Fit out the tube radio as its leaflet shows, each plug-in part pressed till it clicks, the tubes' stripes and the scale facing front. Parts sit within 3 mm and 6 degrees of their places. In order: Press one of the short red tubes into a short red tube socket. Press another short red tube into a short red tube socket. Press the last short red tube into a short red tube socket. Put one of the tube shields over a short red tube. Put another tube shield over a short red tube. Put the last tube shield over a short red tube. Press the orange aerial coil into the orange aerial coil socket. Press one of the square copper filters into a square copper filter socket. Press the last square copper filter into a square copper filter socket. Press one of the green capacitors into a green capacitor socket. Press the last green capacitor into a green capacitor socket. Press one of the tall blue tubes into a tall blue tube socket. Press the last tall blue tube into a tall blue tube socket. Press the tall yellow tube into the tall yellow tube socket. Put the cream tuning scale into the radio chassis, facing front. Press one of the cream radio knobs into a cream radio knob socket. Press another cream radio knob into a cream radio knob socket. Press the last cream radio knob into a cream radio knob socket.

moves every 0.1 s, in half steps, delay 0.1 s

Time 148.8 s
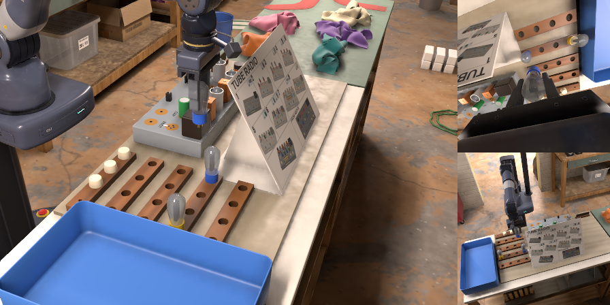C535 R486629487501600500464500407037e411544525

R451516597
R458518600
R470518601
R480518604
R488518605
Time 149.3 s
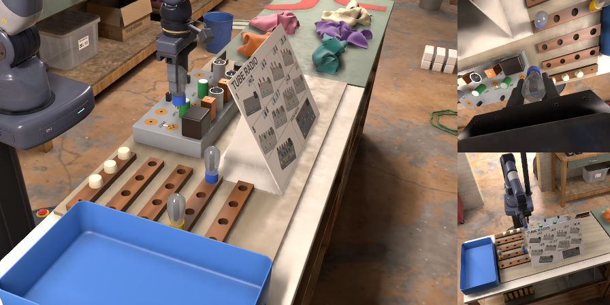C535 R475634517501600500464500407037e401537537

R496518606
R508516604
R516516605
R522516603
R527516600
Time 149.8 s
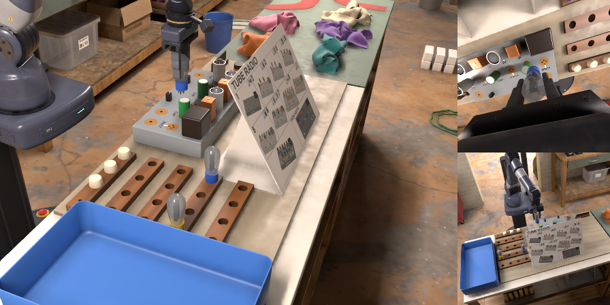C535 R477639546501600500464500407037e403538546

R527512582
R523508559
R513512530
R503516508
R498510498
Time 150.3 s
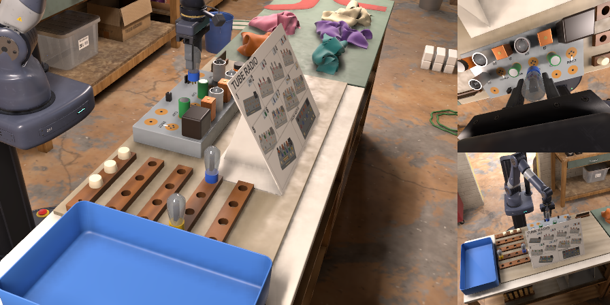C535 R482643560501600501464501407037e409541551

R496504498
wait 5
R498498498
hold
hold
R498514498
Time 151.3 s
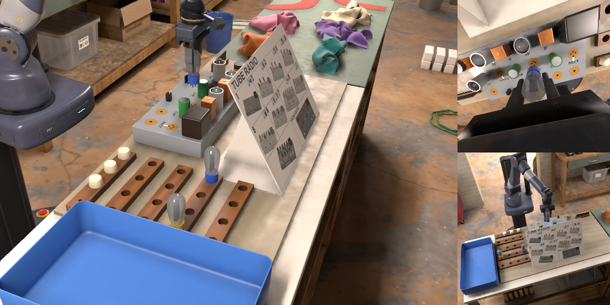C535 R482644560501600501464501407037e409541551

R500532498
R500552498
R498562500
R496550500
R498528500
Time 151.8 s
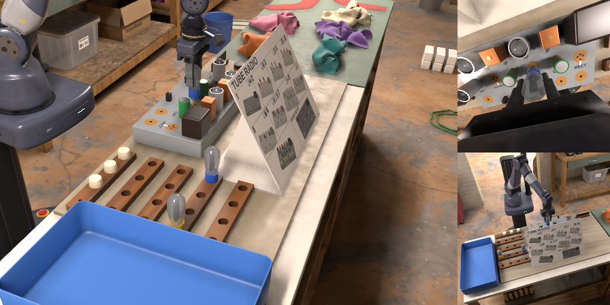C535 R482658560500600501464501407037e416545552

R498520498
R498520498
R498514498
hold
hold
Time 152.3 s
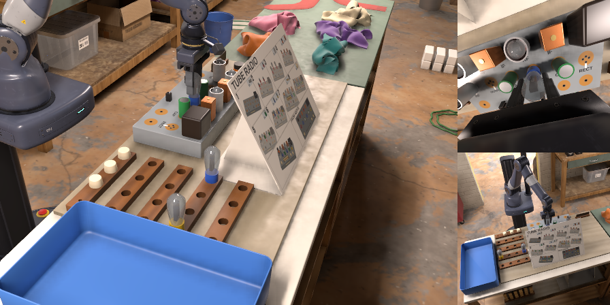C535 R482661560501600501464501407037e418546552

hold
R498510500
R498518500
R498522500
R498526498
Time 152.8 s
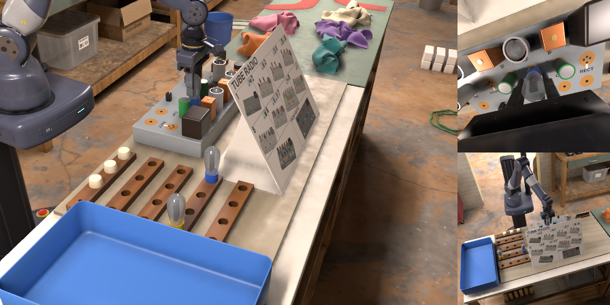C535 R482663560501600501464501407037e419547552

hold
hold
R496508498500500500500
R496498498
R496496498
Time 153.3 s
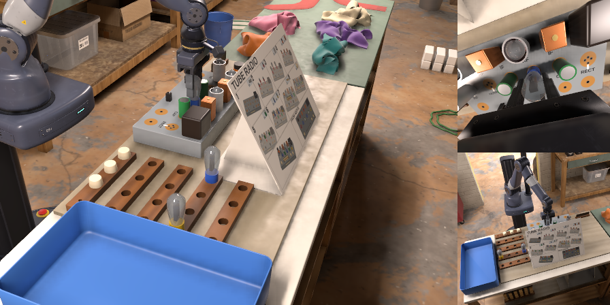C535 R482663560501600501464501407037e419547552

hold
hold
R498496498500500500510
hold
R498496500
hold
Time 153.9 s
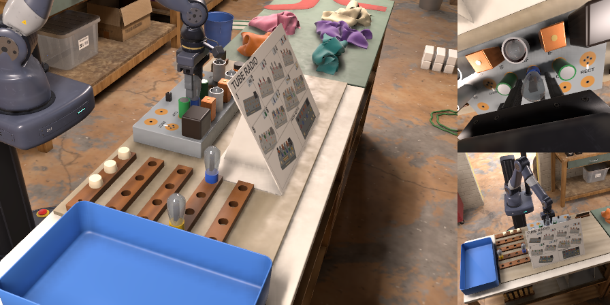C535 R482662560501600501464501407047e419547552

hold
hold
R498470498
R499438494
R498416486
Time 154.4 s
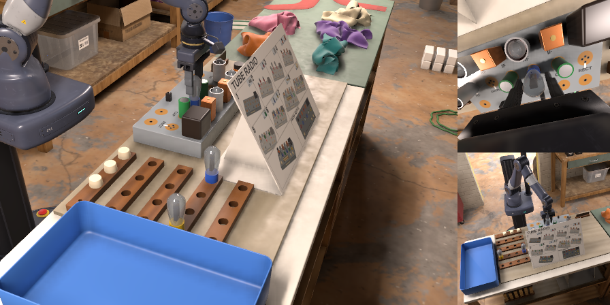C535 R483656560501600501464501407047e415544552

R499406476498500498503
R501406456498500496500
R503420436497500494500
R508448416495500489500
R507476404495500487500
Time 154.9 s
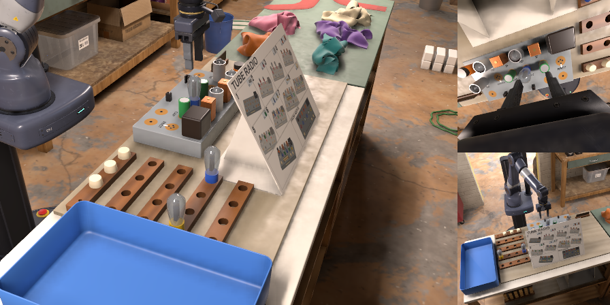C535 R484634546507600498464501407050e403538546

R508502396495500487500
R508520396493500487500
R510532398493500487500
R509536402495500487500
R507540402495500487500
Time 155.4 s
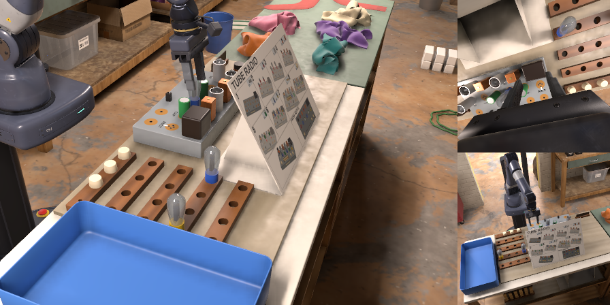C535 R487640518518598494464501407050e404539538

R507540400494500485500
R507540402494502485500
R509538406493500487500
R507532420495500491500
R503524442
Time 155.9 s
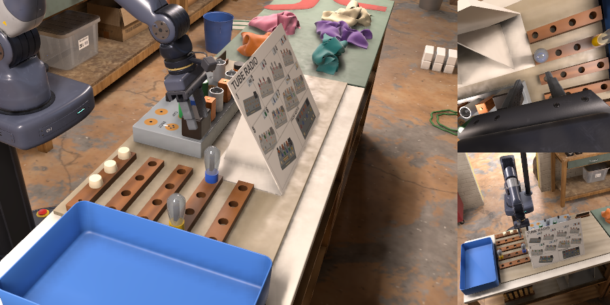C535 R489650492529595490464501407050e410543527

R502520468
R499518490
R498512500
R498504502
hold
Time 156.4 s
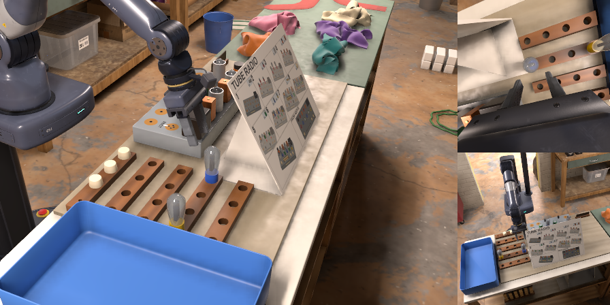C535 R490654488529595489464500407050e412546524

R498500500
hold
hold
R515528494
R532556488
R540570484
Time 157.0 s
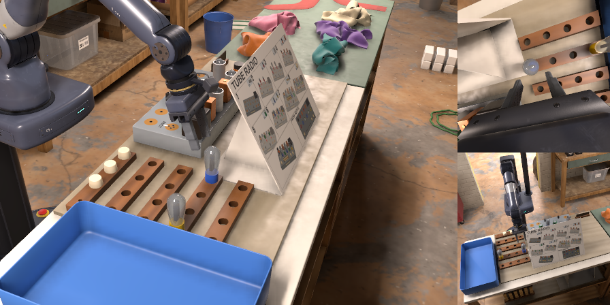C535 R494662486529595489464500407050e417550522

R536564484
R523544489
R513522493
R504508498
hold
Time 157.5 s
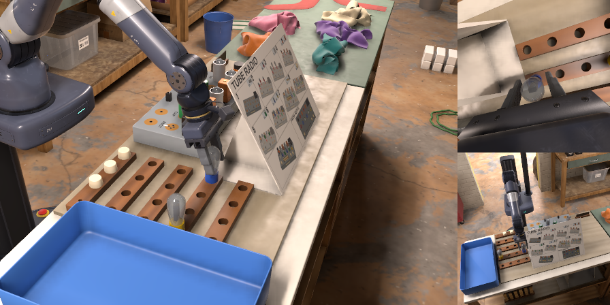C535 R499671484529595489464500407050e426558518

R498498500
R498496500500500498460
R498498500500500500460
R498498500500500500460
R498498500500500500462
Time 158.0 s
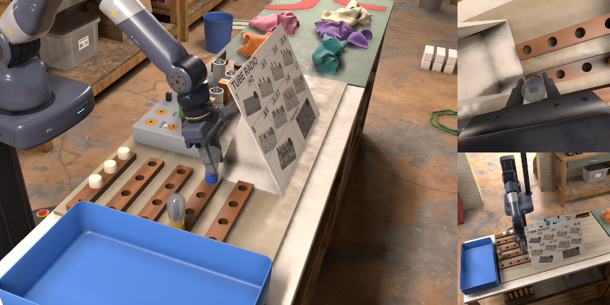C535 R499671484529595489464500407037e426558518

hold
hold
R498482500
R494462501
R479438512
R461424524
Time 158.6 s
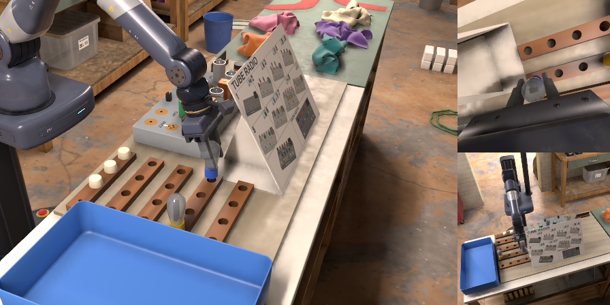C535 R498664485529595489464500407037e421553520

R450422535
R447432542
R444446552
R441456560
R440464566
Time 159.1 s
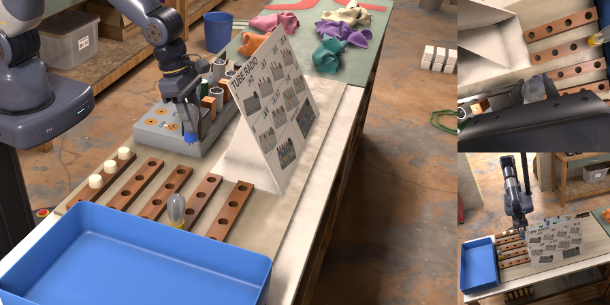C535 R483647498530595489464500407037e403539531

R444470570
R445476578
R446482584
R454486587
R463488590
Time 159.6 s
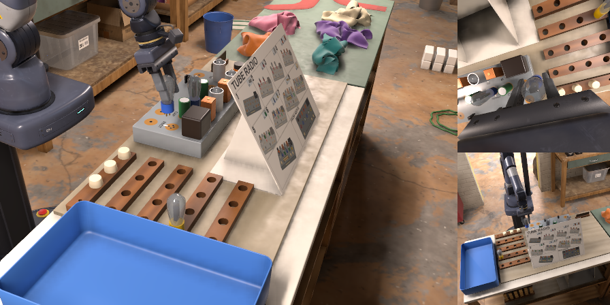C535 R469641520530595489464500407037e386533542

R475490596
R485490599
R501488599
R515488598500500500500
R527490596
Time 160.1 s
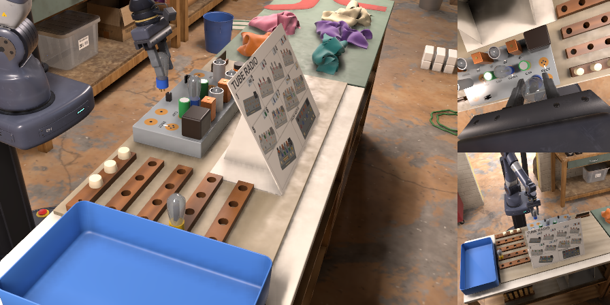C535 R467637549529595488464500407037e381532547

R535490595
R546490590
R554494587
R561498581
R566498576
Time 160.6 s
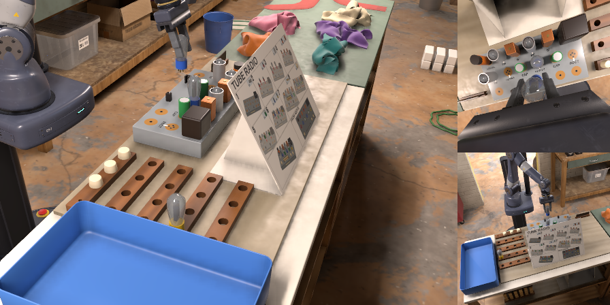C535 R479636571529595489464500407037e394535555

R568502572
R567510566
R554520553
R538524535
R520522514
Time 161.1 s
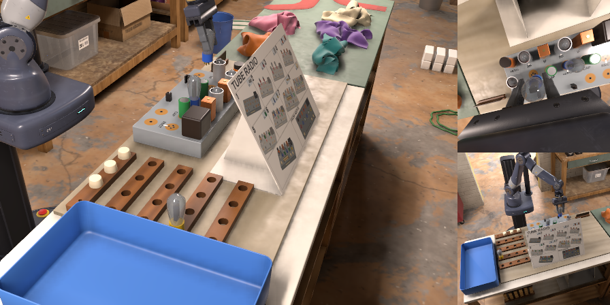C535 R495640588529595489464500407037e409543565

R506518503
R498512500
hold
R498500498
hold
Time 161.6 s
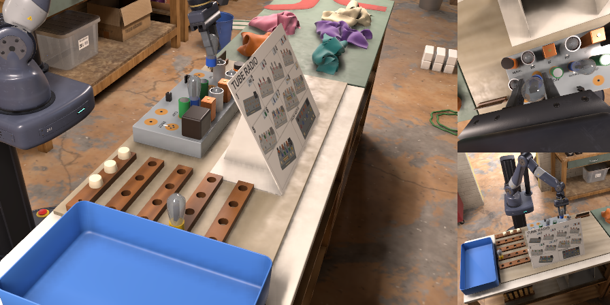C535 R496643588529595489464500407037e411544565

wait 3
R500514500
R500532502
R500554502
R498564500
R498550498
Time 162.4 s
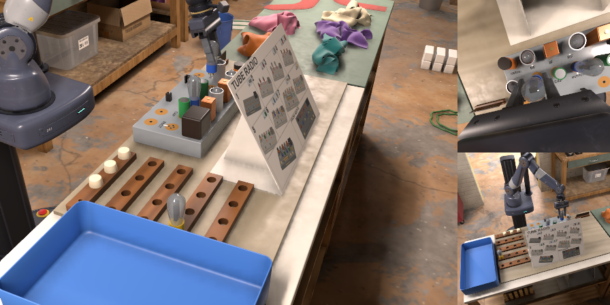C535 R496654589529595489464500407037e416548568

R498528498
R498520498
R498520498
R496514500
hold
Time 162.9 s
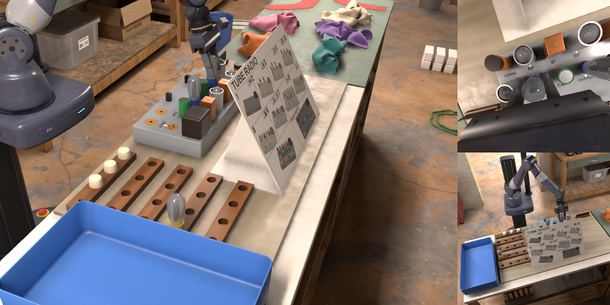C535 R496660589529595489464501407037e419550569

hold
hold
R498512498
R498518498
R500522498
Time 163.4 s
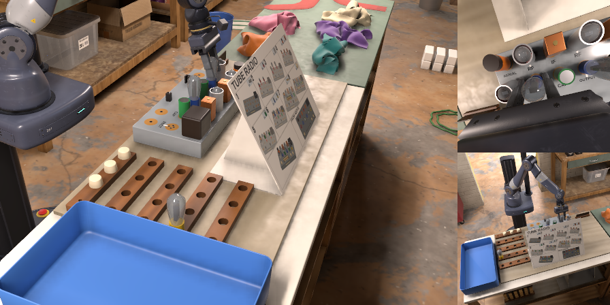C535 R496661589530595489464501407037e419551569

R500526498
R500518498
hold
R498508498
R498498498
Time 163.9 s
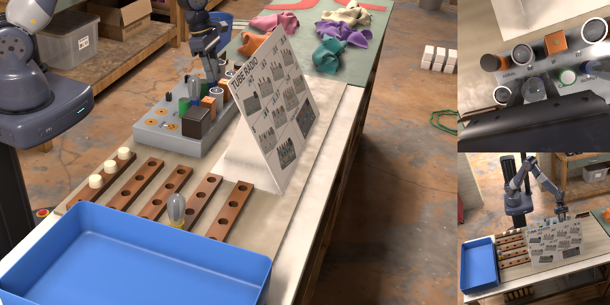C535 R496662589530595489464501407037e420551569

R496496500
hold
hold
R498496498500500500510
hold
hold
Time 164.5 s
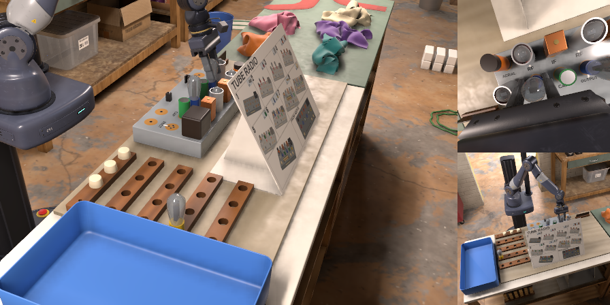C535 R496662589530595489464500407047e419551569

R498496500
R498498500
hold
hold
R498470498
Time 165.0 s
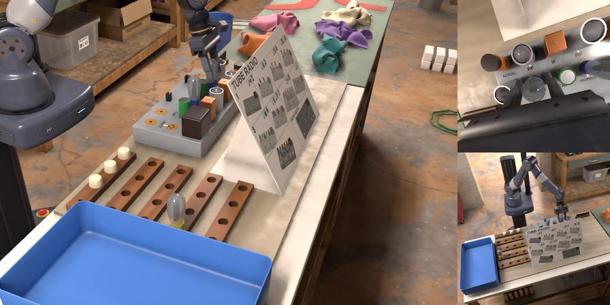C535 R496662589530595489464500407047e419551569

R496438496
R493414487
R490406479500500500503
R486404464502500502500
R480414449
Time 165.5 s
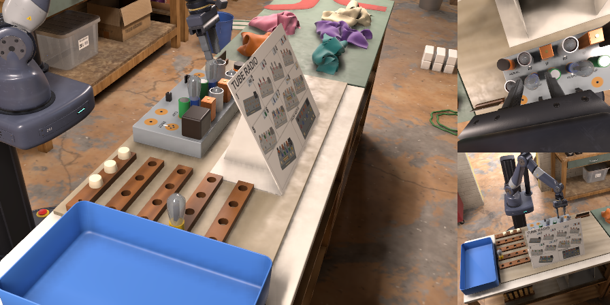C535 R494638583529595490464501407050e408542563

R473430433502500504500
R469448418501500506500
R469472406501500506500
R467492402501500506500
R469506402503500506500
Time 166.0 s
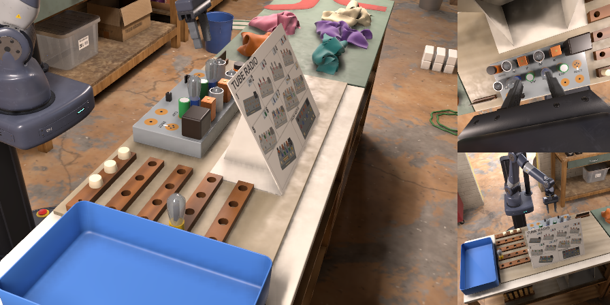C535 R486629559524597492465501406050e396536552

R471514400503500506500
R475518401501500506500
R475520399501500508500
R477520401501502508500
R479520399501502506500
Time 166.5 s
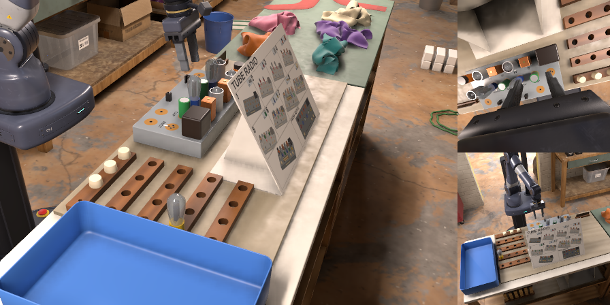C535 R481633534518598494464501407050e395535544

R483520399503500506500
R485520400503500506500
R487520400501500506500
R490518398501500506500
R492520398501500506500
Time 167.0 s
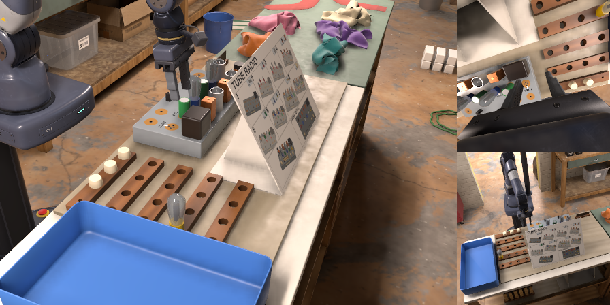C535 R477640503512599497464501407050e401538533

R493520399501500506500
R494520397501500506500
R495518399501500506500
R499518399501500506500
R501518400501500506500
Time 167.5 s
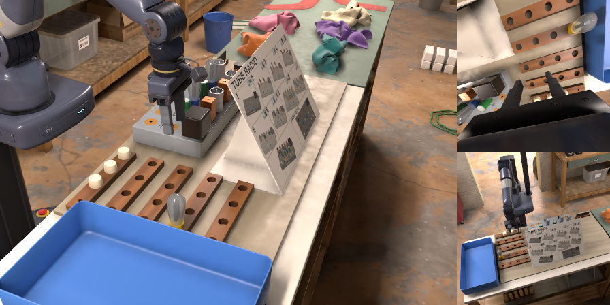C535 R476645478506600499464501407050e410546519

R503520400501500506500
R506520398501500506500
R508518398
R509518400500500504500
R509514419
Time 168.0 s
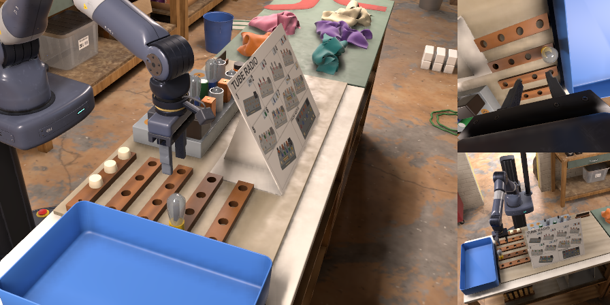C535 R479651447501600501465501406050e418561502

R507512440
R504512468
R501516490
R500512500
hold
